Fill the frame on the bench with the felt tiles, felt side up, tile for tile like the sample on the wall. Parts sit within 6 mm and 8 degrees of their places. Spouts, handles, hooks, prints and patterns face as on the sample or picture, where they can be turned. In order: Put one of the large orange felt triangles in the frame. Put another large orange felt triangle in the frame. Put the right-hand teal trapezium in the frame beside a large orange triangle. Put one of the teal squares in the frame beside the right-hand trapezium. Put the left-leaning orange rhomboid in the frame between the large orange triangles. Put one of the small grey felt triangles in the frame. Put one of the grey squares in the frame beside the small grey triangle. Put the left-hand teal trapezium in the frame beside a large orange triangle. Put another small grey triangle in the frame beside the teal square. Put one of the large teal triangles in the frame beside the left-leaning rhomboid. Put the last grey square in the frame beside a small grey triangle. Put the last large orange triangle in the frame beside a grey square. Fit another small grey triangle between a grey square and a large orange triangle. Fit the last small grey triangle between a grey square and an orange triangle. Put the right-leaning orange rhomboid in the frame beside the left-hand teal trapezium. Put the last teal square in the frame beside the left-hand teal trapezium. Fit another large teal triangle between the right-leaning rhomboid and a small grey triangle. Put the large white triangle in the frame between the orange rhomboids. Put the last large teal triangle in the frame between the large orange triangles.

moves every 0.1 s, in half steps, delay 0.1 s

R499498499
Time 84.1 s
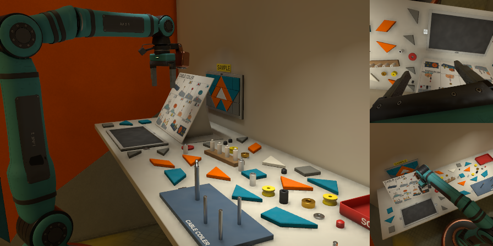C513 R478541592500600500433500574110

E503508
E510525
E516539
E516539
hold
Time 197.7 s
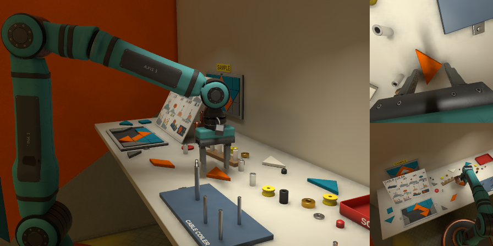C513 R522595496500600500405500469064

hold
hold
R497508501
R497518501500500500496
R497524501
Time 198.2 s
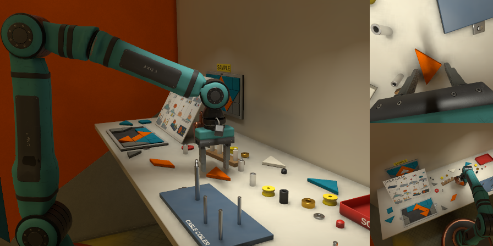C513 R522595496500600500405500469064

R497520501500500500496
R497512501
R498506499501500498496
R498502499
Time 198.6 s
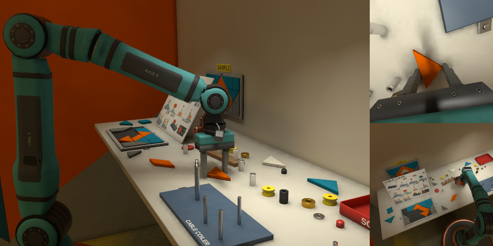C513 R522599496500600500405500469055

hold
R498502499500500500496
R496502499500500500496
R496502499500500500506
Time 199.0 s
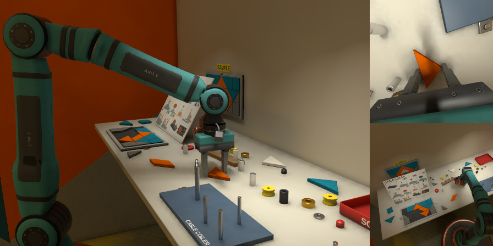C513 R522599496500600500405500469051

R496498499500500500506
R496482501500500500506
R493462502500500500506
R485434514500500500506
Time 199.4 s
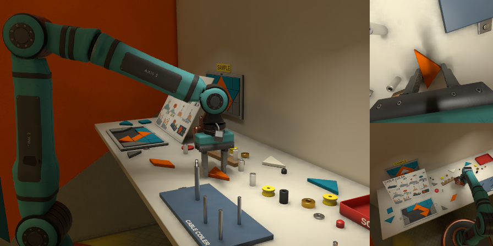C513 R522598496500600500405500469048

R473418531500500500506
R448432563
R429458590500498500506
R411482612
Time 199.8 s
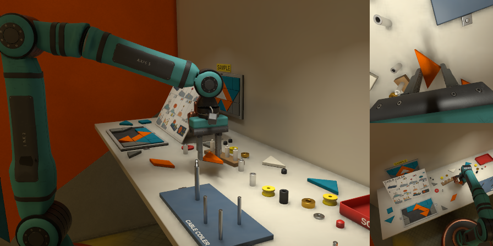C513 R517587503500600500405500469046

R403494622500498500506
R399498627502498501500
R398500628502498501506
R400498629502496501500
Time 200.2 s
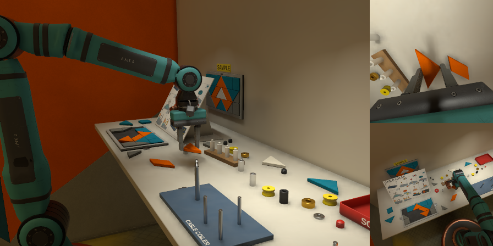C513 R501585524501600499405500468045

R399498628502496501506
R401498629
R400500628
R399500627502498501506
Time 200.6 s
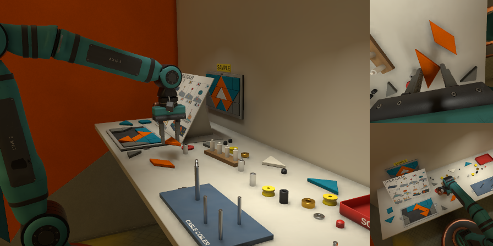C513 R484585546501600499406500466043

R399500627
R399498627
R400498627503498503500
R400500627503496503506
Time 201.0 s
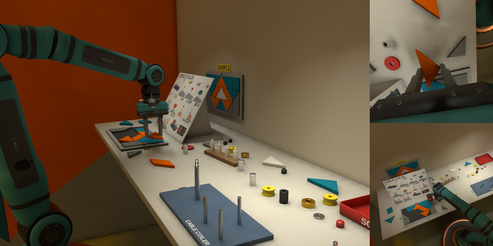C513 R467585568501600499406501465043

R402500628
R400500629
R401498629502498501500
R399498628
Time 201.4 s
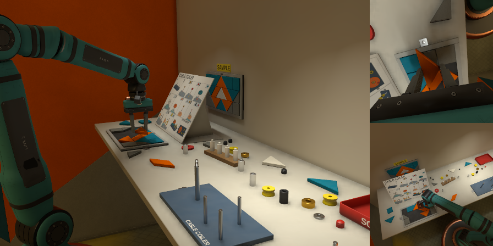C513 R450585590500600499407500464042

R399500628502498501500
R400500628502498501500
R404502623501496503500
R419514605
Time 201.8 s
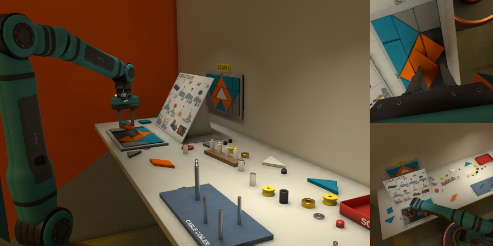C513 R433585611501600499407501463042

R436530582
R462544551
R481546525
R495532507
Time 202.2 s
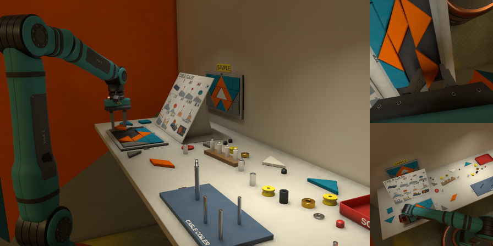C513 R423591625500600499408500462042

R498516499
hold
hold
hold
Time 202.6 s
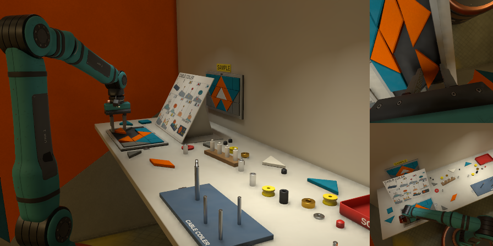C513 R422594625500600500408500462042

hold
hold
R502496496
hold
hold
R502498496
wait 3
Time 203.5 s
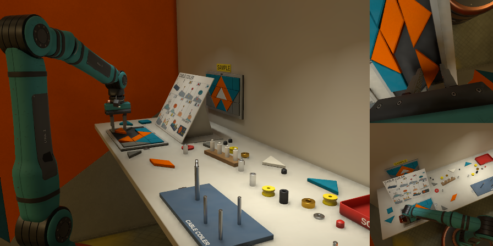C513 R423594625500600500408500462042

R498504499
R500510500
R500514500
R501512498
hold
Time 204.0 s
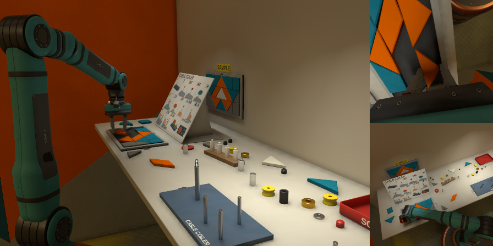C513 R423596625500600500408500462042

R499504497501500498515
hold
hold
hold
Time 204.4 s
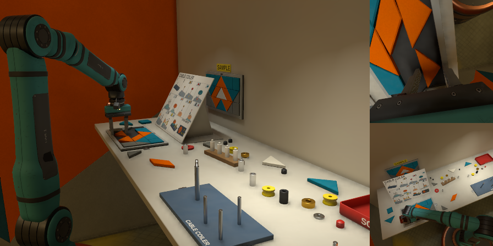C513 R423597625500600500408500462057

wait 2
R501476498
R502456496
R505434483502506501500
R512428462502512501491
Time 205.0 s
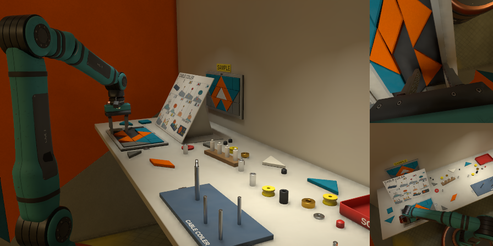C513 R423593625500600500408500462057

R526446426500524500500
R536470394500536500500
R545490369500546500500
R548496358500550500500
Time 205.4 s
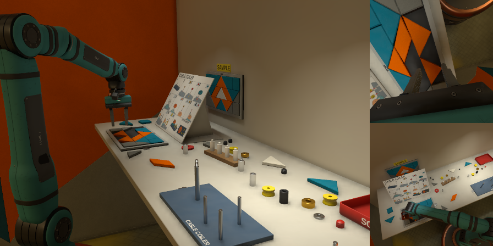C513 R426585615500600500404500473048

R550498353500552500500
R551498353498552500500
R551498352498552500500
R551498352498552500500
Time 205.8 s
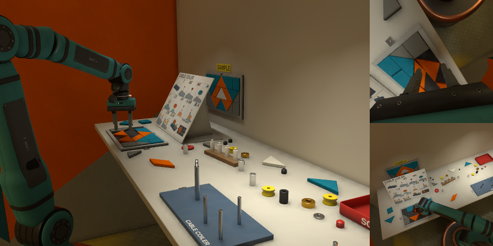C513 R435585591499600501400499503048

R550500352498550498500
R549502358500548498500
R542516379499542498500
R533532406497532499500
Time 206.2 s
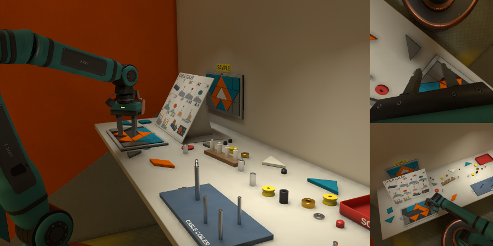C513 R444585566499600501406499533048

R520544444497520499500
R509546472
R503532489
hold
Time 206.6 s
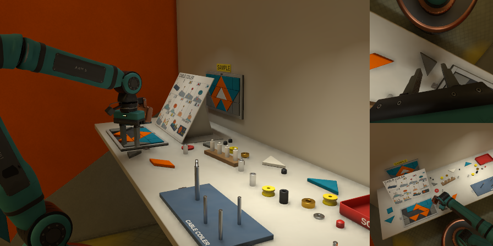C513 R448592554499600501412499547048

hold
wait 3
R498500501
hold
hold
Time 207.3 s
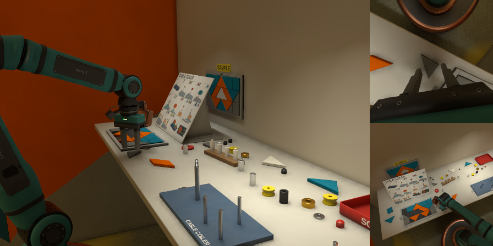C513 R448594554500600500412500547048

R497498499
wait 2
R497508499
R497518499500500500496
R497524499
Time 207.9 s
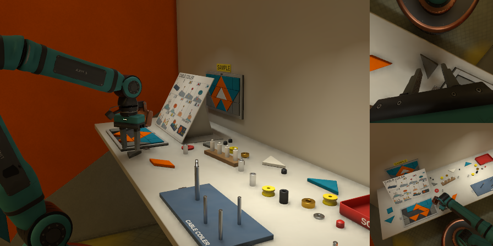C513 R448595554500600500412500547048

R499522498500500500496
R499514498500500500496
R499508498
R497502499500500500496
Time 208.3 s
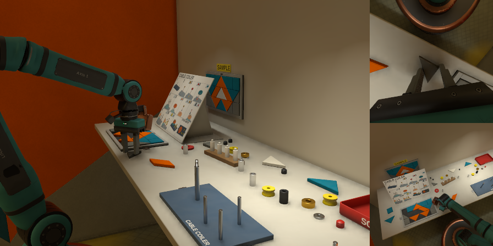C513 R448598554500600500412500547040

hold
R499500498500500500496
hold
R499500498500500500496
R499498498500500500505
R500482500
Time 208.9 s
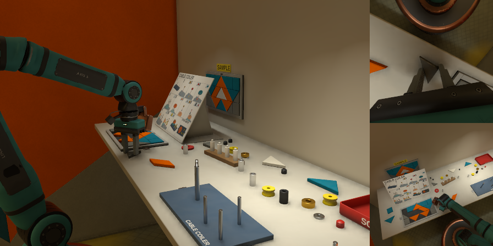C513 R448599554499600500412499547036

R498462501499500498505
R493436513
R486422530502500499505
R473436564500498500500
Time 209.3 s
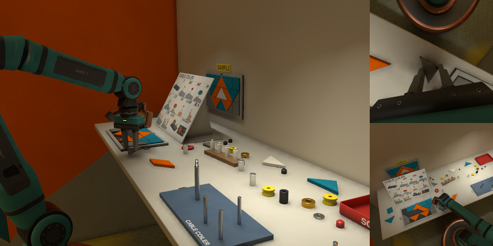C513 R448594554500600500412500547035

R459460594500496500505
R451484621
R445494632501496502500
R443500639503496501500
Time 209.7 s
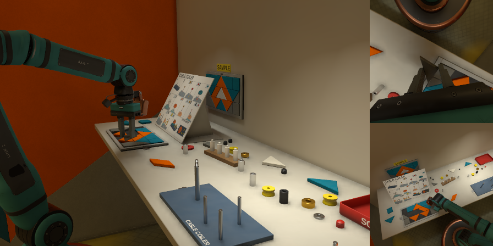C513 R442585568501600499411501545035

R441500640503494501505
R440500641
R441500640501494502500
R441500641501496502505
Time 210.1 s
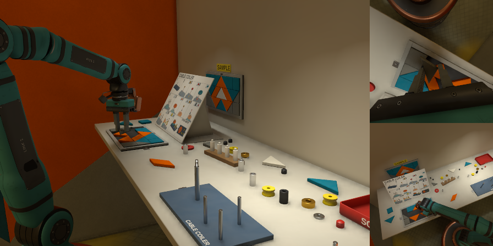C513 R433585592501600500410501543033

R442500640501496502500
R442498638503496501500
R444502633503494501505
R453514612
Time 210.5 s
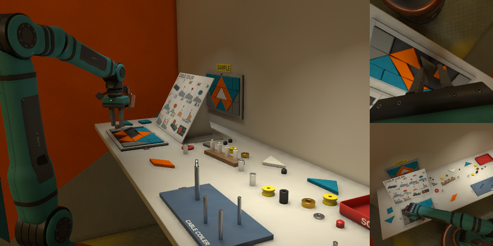C513 R423585616501600499409501540031

R465528585
R480538550501498502505
R490540524
R496528506
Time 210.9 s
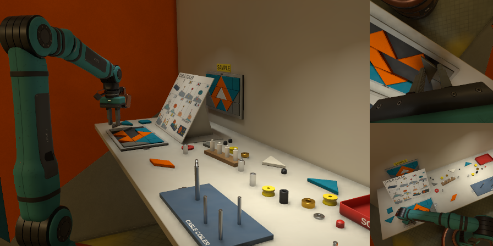C513 R416589633500600500408500538030

hold
hold
R501500497502500499505
hold
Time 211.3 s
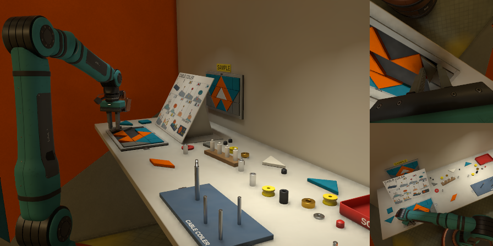C513 R415593634500600500407500538030

hold
R503504497500500500500
R505510496
R505512496
